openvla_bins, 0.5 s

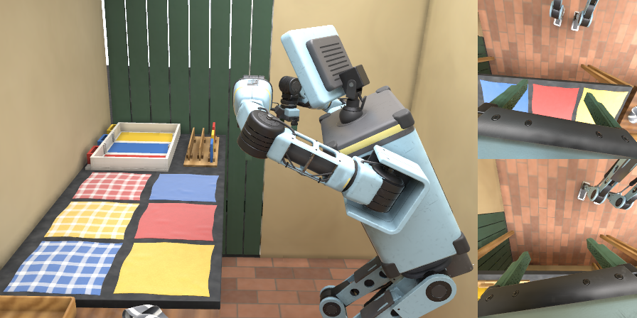R 196 -93 1851, -4 95 30, 31 30 -90, 110. L 39 -29 1468, -3 93 36, -13 36 -93, 110. Base. Camera 1569, 3 -93 -36

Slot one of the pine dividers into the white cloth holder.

115 137 125 127 83 114 255 128 128 128 128 128 128 255 128 128 128
